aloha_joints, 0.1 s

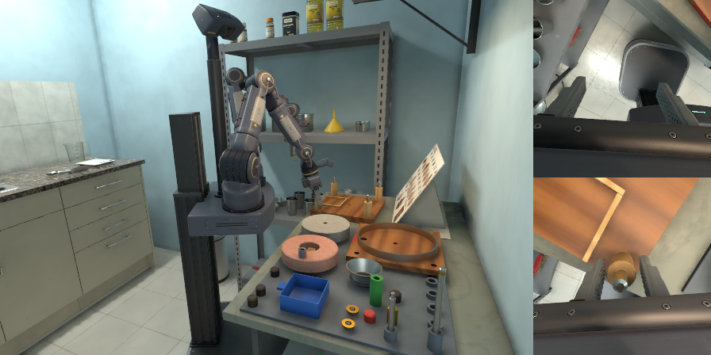R joints -73 57 -41 120 38 18 2, 363 18 63, 25 2 -97, 10 -99 0, 42. L joints -16 -9 -19 130 -27 60 17, 281 279 210, 1 1 -100, 8 -100 -1, 88. Torso joints 547. Base. Camera 180 -1244 503, -2 97 -25, 100 1 -5
[-0.288, -0.149, -0.330, 2.262, -0.473, 1.045, 0.288, 0.80, -1.282, 0.999, -0.724, 2.095, 0.658, 0.307, 0.031, 0.38, 0.547, 0.000, 0.000, 0.000]

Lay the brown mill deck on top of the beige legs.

[-0.340, -0.034, -0.260, 2.251, -0.437, 0.975, 0.417, 0.50, -1.329, 0.971, -0.778, 2.092, 0.632, 0.366, 0.052, 0.38, 0.547, 0.000, 0.000, 0.000]
